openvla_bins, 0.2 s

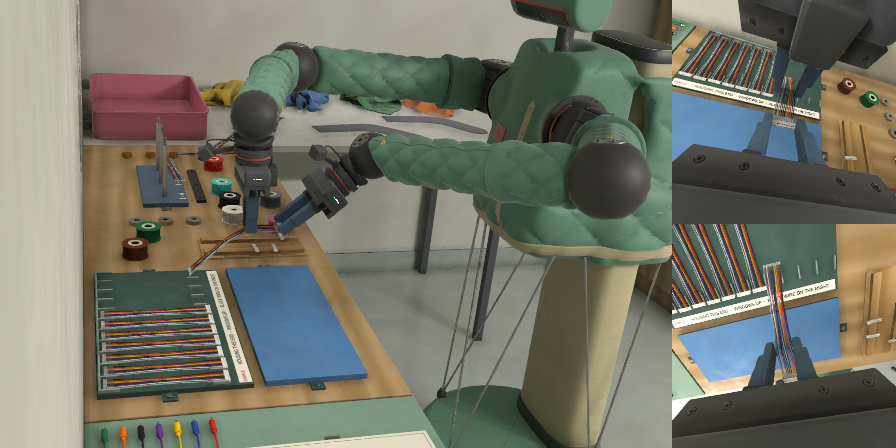R -161 -1 1574, -8 92 38, -26 -39 88, 24. L -99 -2 1594, -80 60 4, -27 -42 87, 32. Base. Camera 1545, 9 -92 -37

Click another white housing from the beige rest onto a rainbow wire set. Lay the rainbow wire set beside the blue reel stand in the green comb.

128 128 128 128 128 128 3 127 128 128 128 128 128 1 128 128 128
